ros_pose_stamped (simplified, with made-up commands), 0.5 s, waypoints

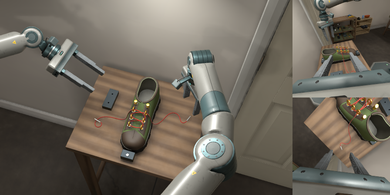R 782 -185 129, 0 1 -100, 63 78 1, 70. L 653 142 219, 8 -86 -50, -100 -9 0, 70. Base. Camera 96 -354 1279, 47 24 -85, 47 -88 1
right_pose: {position: {x: 0.7824, y: -0.1847, z: 0.1292}, orientation: {x: 0.335, y: 0.942, z: 0.003, w: 0.001}}
right_gripper: {position: 0.0705}
left_pose: {position: {x: 0.6530, y: 0.1424, z: 0.2194}, orientation: {x: 0.637, y: -0.585, z: 0.370, w: 0.338}}
left_gripper: {position: 0.0696}
base: {forward: 0.0000, left: 0.0000, turn_left: 0.000}

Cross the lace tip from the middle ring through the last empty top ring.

right_pose: {position: {x: 0.7726, y: -0.1848, z: 0.1672}, orientation: {x: 0.335, y: 0.942, z: 0.002, w: -0.002}}
left_pose: {position: {x: 0.6531, y: 0.1449, z: 0.2241}, orientation: {x: 0.638, y: -0.585, z: 0.369, w: 0.338}}
base: {forward: 0.0002, left: 0.0000, turn_left: 0.000}
